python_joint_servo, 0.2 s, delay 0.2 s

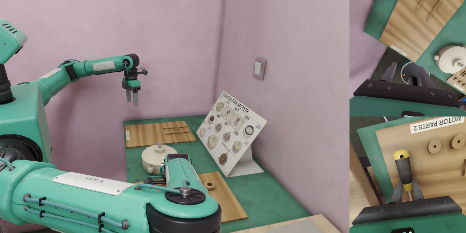R joints 104 52 -122 120 -93 67 -100, 488 -250 27, 0 1 -100, 26 97 1, 26. L joints 100 62 -84 107 -81 103 -124, 539 347 232, -1 0 -100, 16 -99 0, 62. Torso joints 624. Base. Camera 207 -744 651, 43 80 -41, 88 -47 2
right.servo_j([1.821, 0.909, -2.129, 2.088, -1.616, 1.174, -1.738])
right.gripper.move(0.026)
left.servo_j([1.740, 1.080, -1.471, 1.866, -1.413, 1.791, -2.171])
left.gripper.move(0.062)
torso.move(0.624)
base.move(0.000, 0.000, 0.000)

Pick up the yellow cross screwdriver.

right.servo_j([1.900, 0.919, -2.064, 2.058, -1.395, 1.247, -1.796])
right.gripper.move(0.015)
left.servo_j([1.820, 0.972, -1.447, 1.839, -1.330, 1.854, -2.027])
left.gripper.move(0.054)
